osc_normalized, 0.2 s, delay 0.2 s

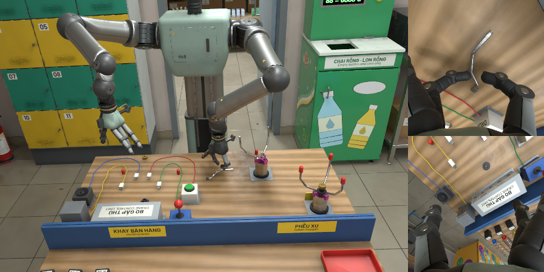R 548 -258 297, -1 0 -100, 45 89 0, 126, tips 0 -73 146, 23 102 129, 0 72 147, -23 102 129. L 313 110 39, 0 1 -100, 74 67 0, 16, tips 0 17 129, 23 -103 129, 0 -16 130, -23 -102 130. Base. Camera 1646 246 996, -85 -13 -51, -12 99 -5

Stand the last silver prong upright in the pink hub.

[0.000, 0.000, 0.000, 0.000, 0.000, 0.000, -0.94, 0.000, 0.032, 0.002, 0.000, 0.000, 0.000, 0.000, -0.031, 0.000, 0.000, 0.000, 0.000, -0.019, -0.016, -0.041, -0.012, 0.008, -0.030, 0.75, 0.000, 0.000, 0.000, 0.000, 0.000, 0.000, 0.000, 0.000, 0.000, 0.000, 0.000, 0.000, 0.000, 0.000, 0.000]
